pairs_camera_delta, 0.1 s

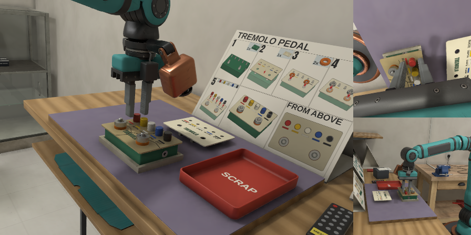R -88 -17 679, -10 93 34, 76 -14 63, 27. Camera 312, 11 -93 -34

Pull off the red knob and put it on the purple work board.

position x=-1 y=+10 z=+4
